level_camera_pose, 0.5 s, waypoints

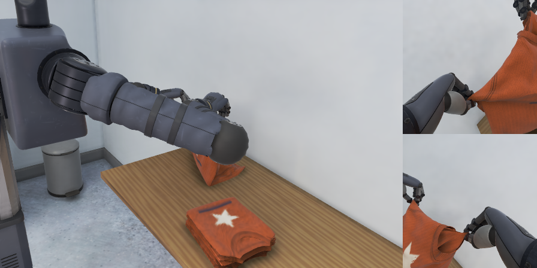R 79 468 1157, 31 76 57, 36 -65 67, 0, tips 15 40 125, 21 52 126, 2 47 125, -12 47 122, -28 49 110. L -27 553 1393, 63 76 14, -74 65 -16, 0, tips 13 -39 125, 22 -51 126, 3 -49 125, -12 -47 122, -28 -49 110. Base. Camera 769, 2 43 90, 100 -6 0
R520617539531576557536435567000t500500500i500500500m500500500r500500500l500500500 L493638598563576514426565484000t500500500i500500500m500500500r500500500l500500500 B500500500

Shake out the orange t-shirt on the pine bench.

R510630534525582552536442574000t505534483i498479491m502492495 L486648596557582510420558485000t506466483i496522490m502508496
